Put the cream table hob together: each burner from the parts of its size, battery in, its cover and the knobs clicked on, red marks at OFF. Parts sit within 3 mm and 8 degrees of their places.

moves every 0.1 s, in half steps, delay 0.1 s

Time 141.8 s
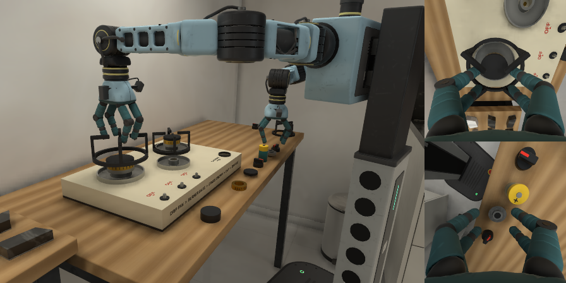C517 R558572510500600500400500508052t518467631i519534631m481534631r481467631e593514578 L443551423501600500588500453046t518531630i519468631m481469631r481531631e514491394

Li498528491m498528491r498473492
Li498528491m498528491r498473492
Li498528491m498528491r498473492
Li498528491m498528491r498473492
Li498528491m498528491r498473492
Li498528491m498528491r498473492
Li498528491m498528491r498473492
Li498528491m498528491r498473492
Li498528491m498528491r498473492
Li498528491m498528491r498473492
Li498528491m498528491r498473492
L504496502i498528491m498528491r498473492
Li498528491m498528491r498473492
Li498528491m498528491r498473492
Li498528491m498528491r498473492
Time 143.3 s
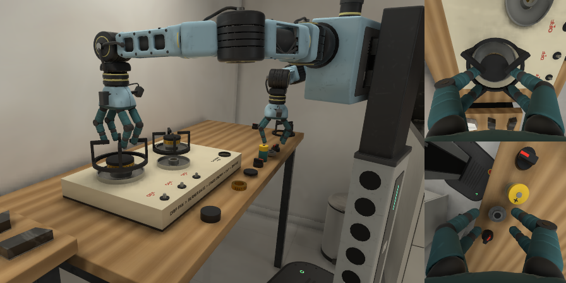C517 R558572510500600500400500508052t518467631i519534631m481534631r481467631e593514578 L443552423500600500588500453046t518531630i519468631m481469631r481531631e514491394

Li498528491m498528491r498473492
Li498528491m498528491r498473492
L506498501i498528491m498528491r498473492
L504510502i498528491m498528491r498473492
L501524502i498528491m498528491r498473492
L500530503i497528491m497528491r497473492
L501528502i497528491m497528491r497473492
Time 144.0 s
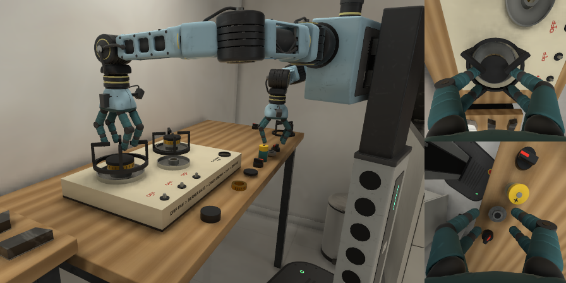C517 R558572510500600500400500508052t518467631i519534631m481534631r481467631e593514578 L443555423500600500588500453046t518531630i519468631m481469631r481531631e513491394

L503524500t501483496i497528491m497528491r497473492
L504520499i497528491m497528491r497473492
L504512499i497528491m497528491r497473492
Li497528491m497528491r497473492
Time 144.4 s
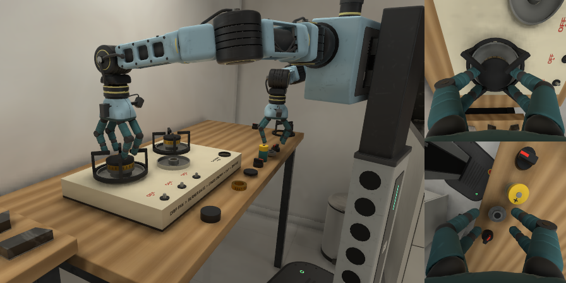C517 R558572510500600500400500508052t518467631i519534631m481534631r481467631e593514578 L442560423500600500589500453046t518531630i519468631m481469631r481531631e513491395

Li497528491m497528491r497473492
Li497528491m497528491r497473492
Li497528491m497528491r497473492
L503496500i497528491m497528491r497473492
R502506503500492500500t500505500i500495500m500495500r500505500 L503498500t501491498i498515497m498515497r498486497
R499516508500480500500 Lt500499500i500499500m500501500r500500499
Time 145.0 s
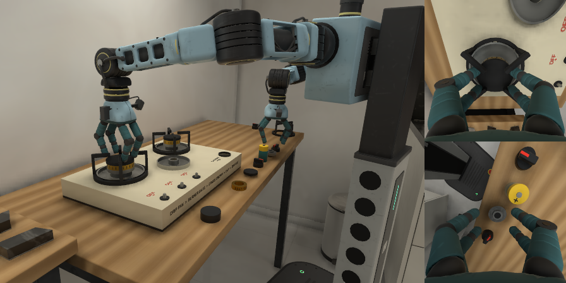C517 R558572510500600500400500507050t518468631i519533631m481533631r481467631e593514578 L442561423500600500589500453047t518531630i519468631m481469631r481531631e513491395

R497532512500472500500t500501500i500498500m500498500r500502500 L504496502t500502500i500498500m500498500r500502500
R497546512501468502500t500506499i500490498m500491498r500510498 Lt500504500i500496500m500496500r500503500
R499554511500474503500t500501500i500499500m500499500r500501500 L504484502t500510500i500491500m500490500r500509500
R499552506t500506499i500491499m500492499r500508499 L504466502t500515500i500486500m500485500r500514500
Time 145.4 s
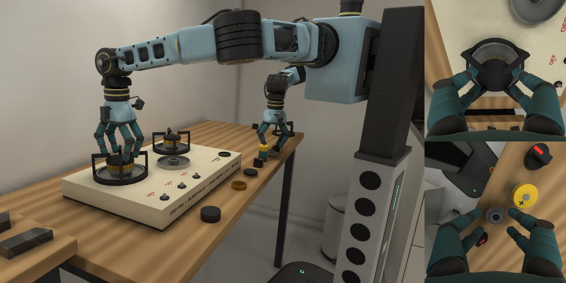C517 R557580512500600500400500490037t518473631i519526630m481526630r481474630e594515578 L443560424500600500588500453057t518537631i519463631m481464631r481536631e513491395

R502540503t500498501i500502501m500502501r500497501 L513454513t501510500i500490500m500490500r500511500
R503522500500498500500 L526452530t501504500i500495500r500505500
L544462557m500499500
Rt500499500 L562476583
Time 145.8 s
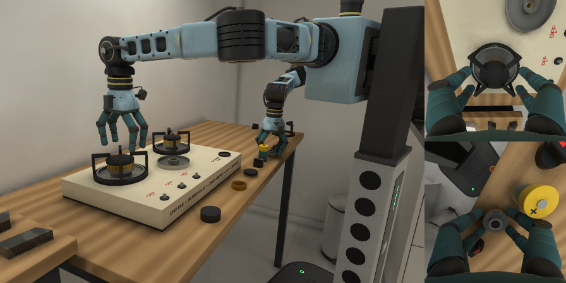C517 R557585512500600500401500487040t518472632i519527631m481527631r481472631e595517578 L446553428500600500588500453076t519546631i519454631m481454631r481546631e514491393

Re500500500 L576486601e503506498
L582492609
L584494612
L585496614
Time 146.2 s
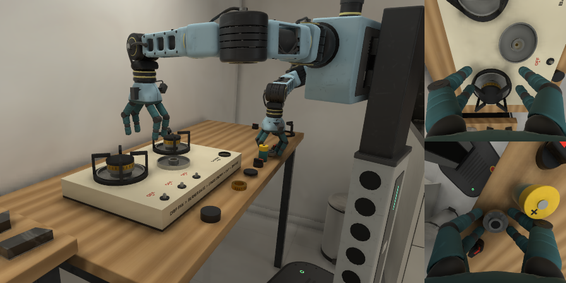C517 R557585512500600500401500487041t518471631i519528631m481528631r481472631e595518578 L459551446499600499588500453076t519546631i519454631m481454631r481546631e514491393

L585496614502500499500
L585496614
L584494612
L583494610
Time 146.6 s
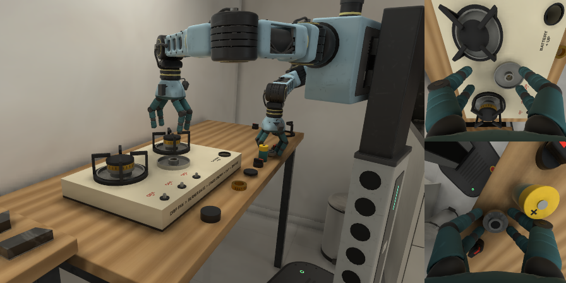C517 R557585512500600500401500487041t518471631i519528631m481528631r481472631e595518578 L473550466499600499589500454076t519546631i519454631m481454631r481546631e509491399

L575496596
L560496577
L542498551
hold
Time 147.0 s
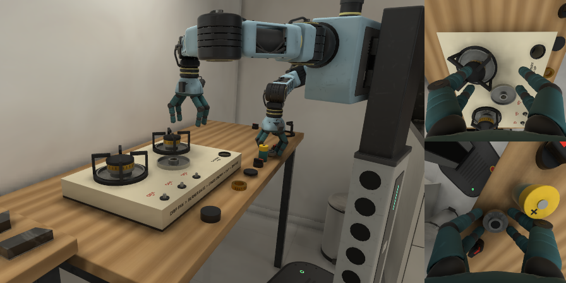C517 R557585512500600500401500487041t518471631i519528631m481528631r481472631e595518578 L483550480499600499588500453076t519546631i519454631m481454631r481546631e503491406

L510498510
L504498502
hold
hold
hold
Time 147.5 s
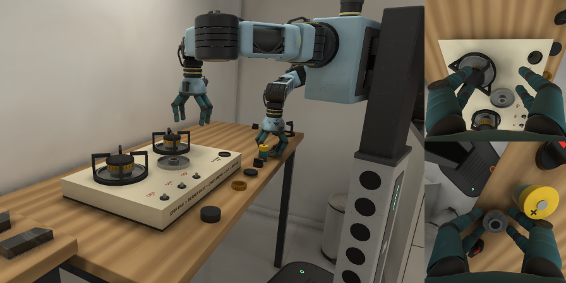C517 R557585512500600500401500487041t518471631i519528631m481528631r481472631e595518578 L484550481500600500589500453076t519546631i519454631m481454631r481546631e502491407

hold
L503500500
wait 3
Rt500506500i500493500m500494500r500506500
Rt500512500i500487500m500488500r500512500
Rt500513500i500487500m500488500r500512500
Rt500503499i500496499m500496499r500504499
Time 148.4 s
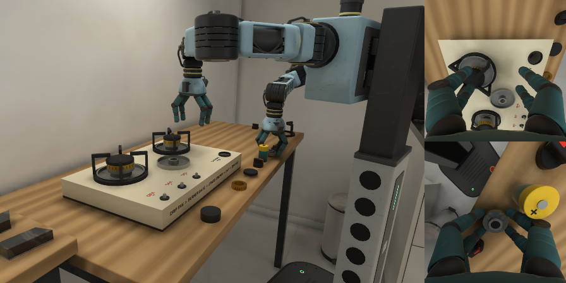C517 R557585512500600500401500487026t518479632i519521632m481522631r481478632e595518578 L484550481500600500588500453076t519546631i519454631m481454631r481546631e502491407

Rt500507496i500486494m500487494r500514494
Rt500514493i500476488m500476489r500524489
Rt500518493i500472486m500472487r500528487
Rt500516493
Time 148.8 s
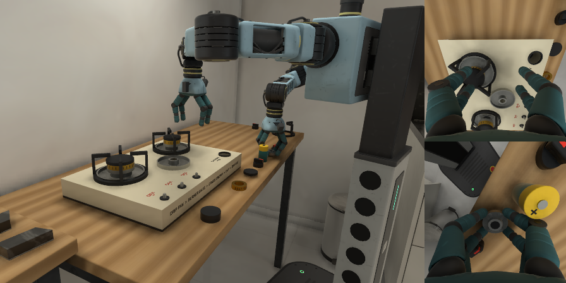C517 R557585512500600500401500487022t519481630i519519631m481520630r481480631e595518578 L484550481500600500589500453076t519546631i519454631m481454631r481546631e502491407

Rm500474488
Ri500474488
Rt499515494
hold
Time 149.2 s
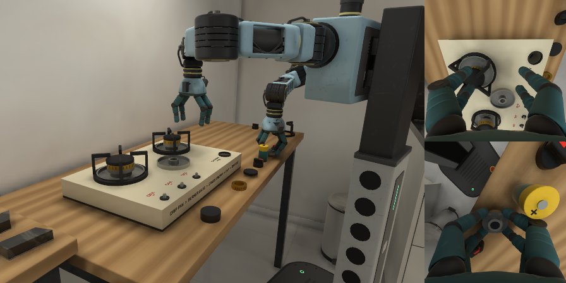C517 R557585512500600500401500487021t519481630i519518631m481519630r481480631e595518578 L484550481500600500589500453076t519546631i519454631m481454631r481546631e502491407

R503496500
R503482500
R503460500
R500432500e490464510
R497410502e487456510
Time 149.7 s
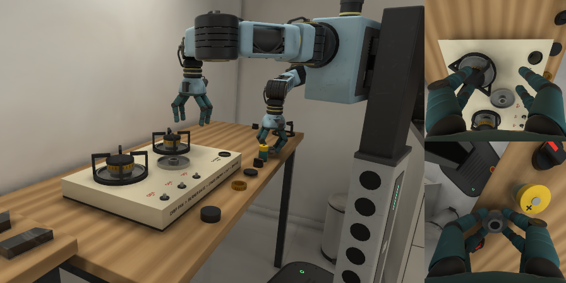C517 R557579512500600500401500487021t519481630i519518631m481519630r481480631e594515579 L484550481500600500589500453076t519546631i519454631m481454631r481546631e502491407

R480406510
R461414518500498500500
R436428529500496500500
R417438539500496500500
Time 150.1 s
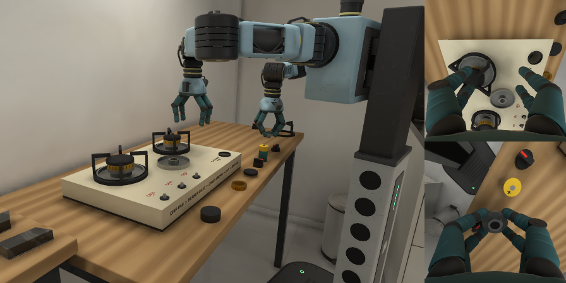C517 R551564515500600500401500486021t519481630i519518631m481519630r481480631e592508580 L484550481500600500589500453076t519546631i519454631m481454631r481546631e502491407

R405442543500496500500
R400444547500496500500
R403446545501494502500
R409448543
